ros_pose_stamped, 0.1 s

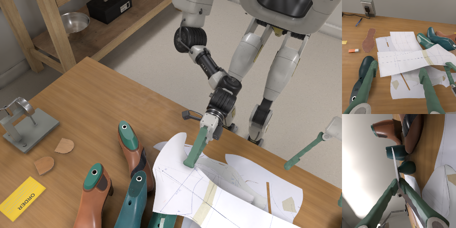R 724 49 93, 98 11 -15, -15 -2 -99, 1. L 658 358 222, 67 -10 -73, -14 -99 0, 124. Camera 1110 251 886, -51 -35 -79, -57 82 0
right_pose: {position: {x: 0.7245, y: 0.0492, z: 0.0929}, orientation: {x: -0.565, y: 0.507, z: -0.434, w: 0.485}}
right_gripper: {position: 0.0014}
left_pose: {position: {x: 0.6579, y: 0.3576, z: 0.2218}, orientation: {x: 0.928, y: -0.064, z: 0.365, w: 0.027}}
left_gripper: {position: 0.1240}

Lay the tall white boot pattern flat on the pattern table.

right_pose: {position: {x: 0.7218, y: 0.0417, z: 0.1464}, orientation: {x: -0.542, y: 0.483, z: -0.453, w: 0.518}}
right_gripper: {position: 0.0003}
left_pose: {position: {x: 0.6580, y: 0.3575, z: 0.2218}, orientation: {x: 0.928, y: -0.064, z: 0.365, w: 0.026}}
